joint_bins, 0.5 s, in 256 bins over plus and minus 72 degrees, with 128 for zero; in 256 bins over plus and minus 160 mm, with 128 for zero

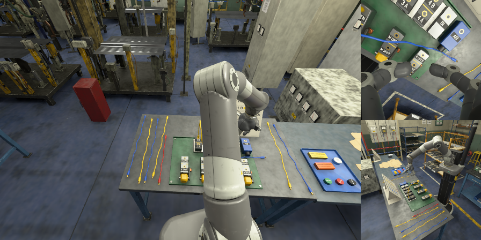R joints 2 46 -47 101 28 57 -15, 514 -344 263, 3 -5 -100, 36 -93 6, 27, tips 0 -27 158, 30 122 159, 0 24 160, -30 123 159. Torso joints 983. Base. Head -13 45. Camera 19 139 995, 69 -16 -71, -22 -97 0

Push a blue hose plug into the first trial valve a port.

158 142 144 115 130 119 87 46 128 128 128 128 128 128 128 128 128 128 128 128 128 128 128 128 128 128
